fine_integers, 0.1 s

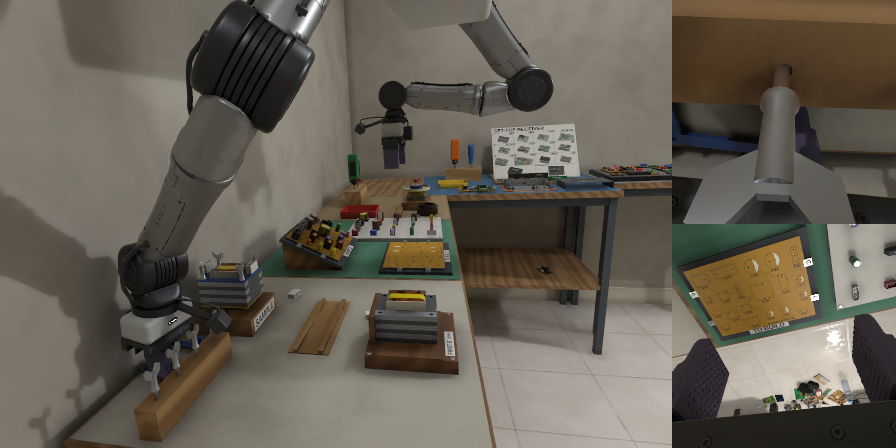R 143 -260 253, 0 0 -100, 1 -100 0, 94. L 398 412 23, 12 0 -99, 6 100 0, 2. Base. Camera -59 857 379, 32 -92 -25, -95 -31 -7
14291,-26022,25327,-31405,-83,-55,9400,39809,41187,2258,880,30163,6,219,0,0,0

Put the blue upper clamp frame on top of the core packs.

14297,-25972,25355,-31401,-83,-55,9400,39760,41320,5258,869,30161,2,0,2,-11,2
